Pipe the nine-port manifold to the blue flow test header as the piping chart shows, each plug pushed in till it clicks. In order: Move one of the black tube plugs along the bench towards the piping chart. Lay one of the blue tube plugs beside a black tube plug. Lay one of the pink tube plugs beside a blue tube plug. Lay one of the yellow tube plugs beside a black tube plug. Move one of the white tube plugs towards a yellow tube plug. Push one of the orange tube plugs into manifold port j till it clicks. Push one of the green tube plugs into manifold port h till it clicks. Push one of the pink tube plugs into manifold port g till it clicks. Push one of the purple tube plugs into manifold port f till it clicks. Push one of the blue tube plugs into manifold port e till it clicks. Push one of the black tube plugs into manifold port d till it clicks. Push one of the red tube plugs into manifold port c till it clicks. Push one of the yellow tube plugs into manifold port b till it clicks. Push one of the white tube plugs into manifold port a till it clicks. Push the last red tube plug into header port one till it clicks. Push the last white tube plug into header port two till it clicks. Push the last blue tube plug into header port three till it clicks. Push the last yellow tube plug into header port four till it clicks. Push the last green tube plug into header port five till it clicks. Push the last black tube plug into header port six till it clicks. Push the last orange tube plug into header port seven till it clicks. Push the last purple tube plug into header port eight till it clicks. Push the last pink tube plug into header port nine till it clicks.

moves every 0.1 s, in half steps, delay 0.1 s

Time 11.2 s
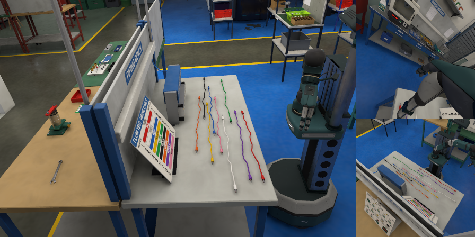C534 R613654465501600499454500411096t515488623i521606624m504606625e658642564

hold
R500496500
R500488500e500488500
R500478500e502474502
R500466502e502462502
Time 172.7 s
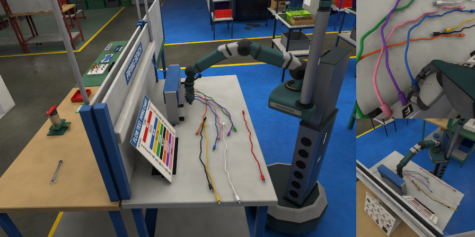C534 R496726648469574560515566426001t519535606i519557608m506545563e583631619

Rt501519489i504482487
hold
R498500500
R496502500
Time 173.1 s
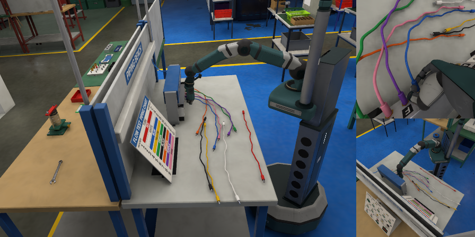C534 R496726648469574560515566426001t519535606i518557608m506545563e583631619

R496504500
hold
hold
hold
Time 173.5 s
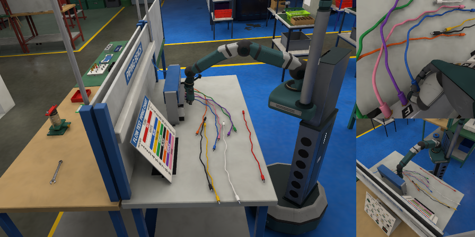C534 R495727648469574560514566426001t520535606i519557607m506545563e582632619

R496500500
R492500501
R488500501
R486500501
R484500501
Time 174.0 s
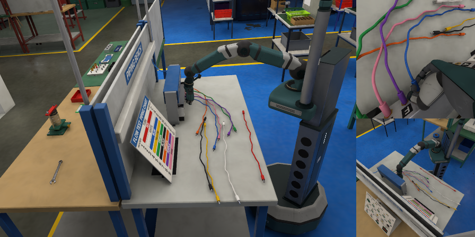C534 R495727648469574560515566426001t520535606i519557607m506545563e582634619

R482498503
R480498503t498518490
R480498503
R484498501t499518489i504482489
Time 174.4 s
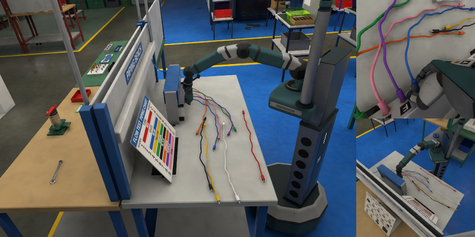C534 R493727648470574560515566426001t521535605i519557607m506545563e581636619

hold
hold
hold
Rt499517490i504483489
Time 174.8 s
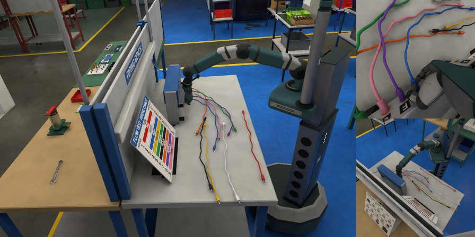C534 R493727648469574560515566426000t523536605i519557607m506545563e581636619

R492500501t499508496i502491495
R496498500t500499500i500499500
R503486490500498500500t500497500i500502500
R509468479500496500500t499496500i499504500
R528442472t497493499i499510499m500499503
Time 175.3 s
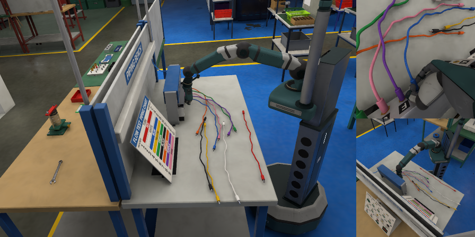C534 R493725646468574560516566427004t523533605i518559608m506545563e582632618

R538428468t496493501m500499506
R525438448498510506500t496495501i499506500m500500506
R509462420495520512500m500500506
R502484402493526516500t498499501m500500506
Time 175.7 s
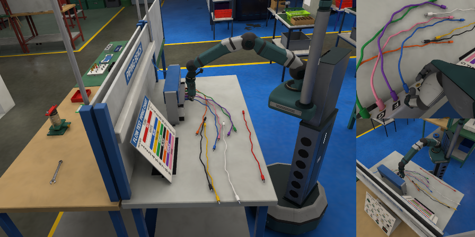C534 R498712637468573560510566425015t519526606i517568607m506544569e589618612

R507494396491528517500
R515498395489528519500
R519500393487528519500
R515500393483528517500m500500501
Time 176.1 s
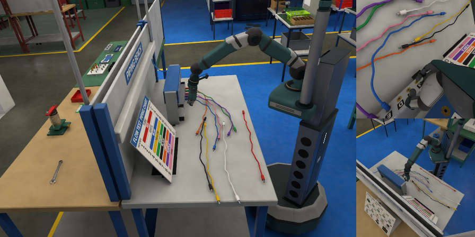C534 R500711616470573561487560421016t517525606i517568607m506544574e594610603

R511500394481528517500
R505500396481526515500
R501500398479524515500
R501498400477524515500
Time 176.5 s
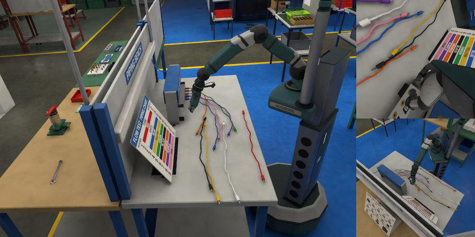C534 R502711595473578556464546419016t517525606i517568607m506544574e597607595

R506498402477524515500
R508498404475524512500
R508500406473522512500
R508500410473522510500
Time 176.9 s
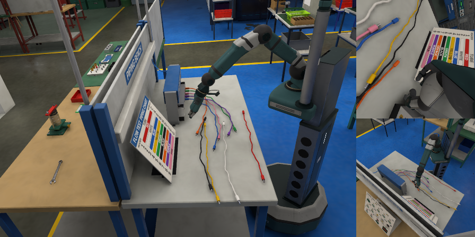C534 R503711575475585547446528420016t517525606i517568607m506544574e599606588

R512500415473520508500
R519498419473518508500
R525498425473516508500
R522498439478514507500
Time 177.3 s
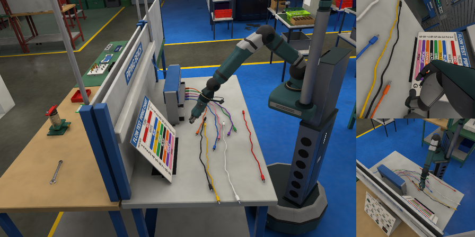C534 R506711558475591534434509425016t517525606i517568607m506544574e602604583

R519500455482510503500
R512502473490506501500
R505500488
hold
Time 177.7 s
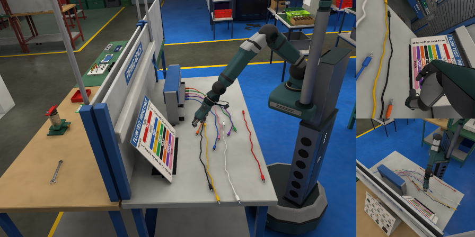C534 R509712549475593525429500429016t517525606i517568607m506544574e603604581

hold
B498500497
B492500489
B483500478
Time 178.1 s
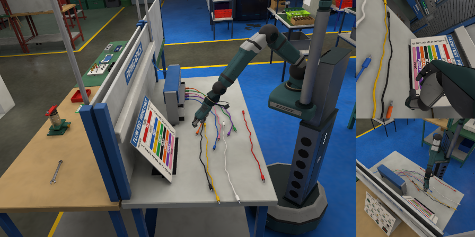C534 R509712551475593525428500430016t517525606i517568607m506544574e604604582

R502498500 B474501469
R502498500 B466501463
B459501455
B453501446
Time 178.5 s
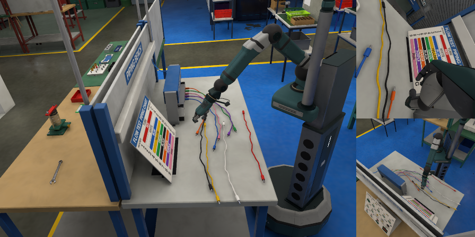C534 R513712563478593528420500440016t517525606i517568607m506544574e612604581

B448502436
R500500502 B445502430
B443502426
B442502424
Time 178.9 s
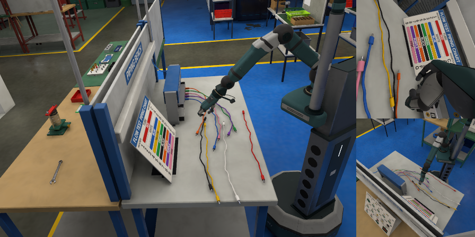C534 R524712577484593532410500457016t517525606i517568607m506544574e625604575

B444502423
B447502426
B451502431
R500500502 B456502438
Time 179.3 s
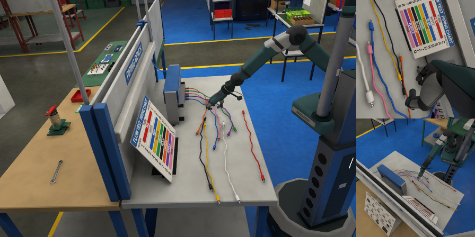C534 R539712591492593535403500478016t517525606i517568607m506544574e637604567

B463501446
B471500458
R500502502 B479500469
R500500500 B487500480
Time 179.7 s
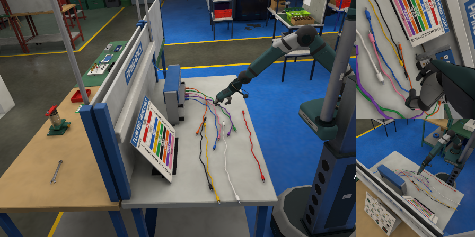C534 R550711598497593536400500491016t517525606i517568607m506544574e643604562

R500500500
R498500500
hold
hold
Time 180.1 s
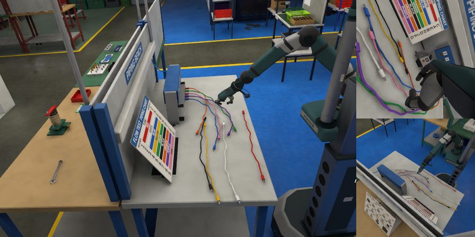C534 R551712599498593536400500494016t517525606i517568607m506544574e643604561

hold
R484500507 B500500500
R463500514
R439500520
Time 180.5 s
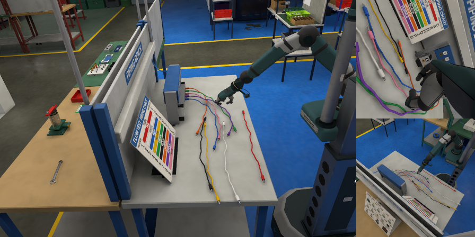C534 R549711600498593536400500494016t517525606i517568607m506544574e641606562

R424500525
R418506529
R418516529
R428538523502498502500
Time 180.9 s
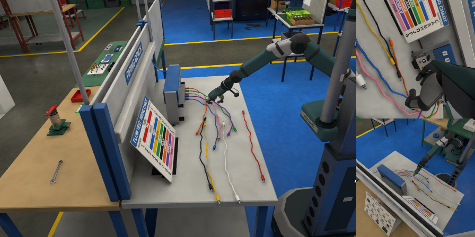C534 R534712605498594535400500494016t517525606i517568607m506544574e632618565

R443558518
R465568512
R484564505
R496552502
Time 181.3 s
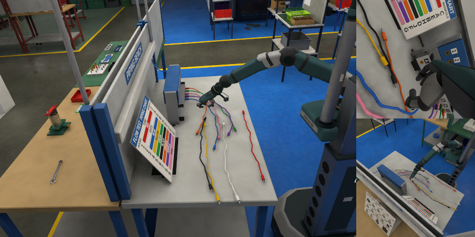C534 R523724609498593536400500493016t517525606i517568607m506544574e625633568

R500536500
R500520500500500500500
hold
hold
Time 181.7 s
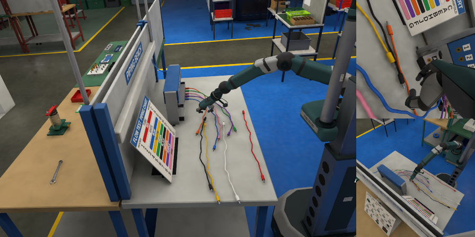C534 R523731609498593536400500493016t517525606i517568607m506544574e624636568

hold
R495516480500498500500t500502500i500498500
R492534463500494500500t500507498i501494498m500500498
R492540465t500503499i500497499m500500499
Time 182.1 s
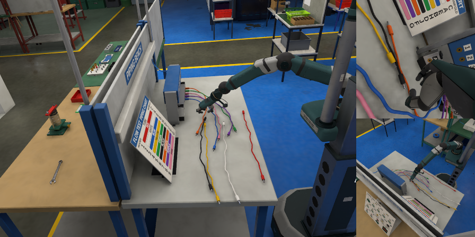C534 R522733606497593535400500491014t517526606i517567607m506544574e623638567

R495534478t500508497i501493497m500500498
R499526490500498502500t500499500i500499500m500500501
R500518496t501503499i501495499m500500499
R500514498500500500500t500497501i499503502m500500502
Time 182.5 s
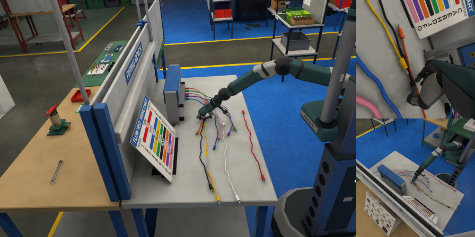C534 R521740603496593536401500489007t517531605i518562606m506544573e621641566

Rt500497502i499504503
R502510498i499505503
Ri499506504
R502510500
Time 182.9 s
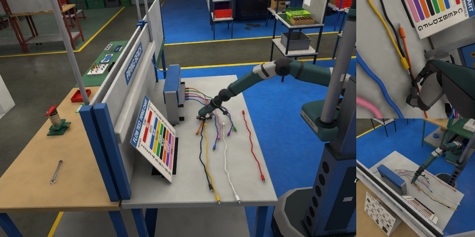C534 R521740602495593536401499490009t518529606i518562605m507544574e621642566

Ri499506504
Rt500505500i500499504
Ri500498503
R502510502i500497502
Rt500503499i500496501
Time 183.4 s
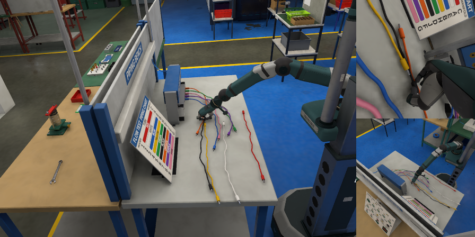C534 R521740602495593536401499490005t518532607i518560607m507544575e621642566

Rt500500499i500500501
Rt500503498i500497499m500500497
Rt501506497i501494498
Rm500500497
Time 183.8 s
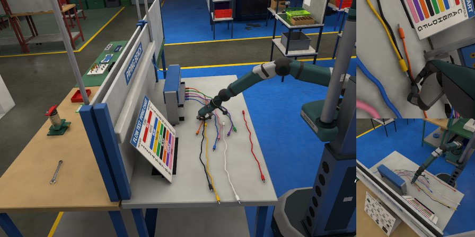C534 R521740602495593536401499490003t518534606i518559606m507544573e621642566

Rm500500497
Rm500500497
Rt501506497i501494498m500500497
Rm500500497
Rm500500497
